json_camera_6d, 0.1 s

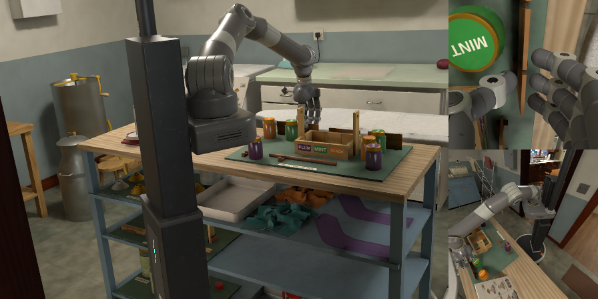R 349 -112 2093, 14 91 39, 55 -40 73, 14, tips 0 -19 176, 30 17 178, 0 17 178, -30 17 178. Base. Camera 645, -8 -95 -31
{"arm": {"position": [0.349, -0.112, 2.093], "rotation": [-0.824, -0.116, 0.554, 0.550, -0.401, 0.733], "gripper": 0.014, "thumb": [0.000, -0.019, 0.176], "index": [0.030, 0.017, 0.178], "middle": [0.000, 0.017, 0.178], "ring": [-0.030, 0.017, 0.178]}, "base": [0.000, 0.000, 0.000]}

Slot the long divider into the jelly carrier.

{"arm": {"position": [0.349, -0.112, 2.093], "rotation": [-0.824, -0.116, 0.554, 0.549, -0.401, 0.733], "gripper": 0.005, "thumb": [0.000, -0.014, 0.176], "index": [0.030, 0.012, 0.178], "middle": [0.000, 0.012, 0.178], "ring": [-0.030, 0.012, 0.178]}, "base": [0.000, 0.000, 0.000]}
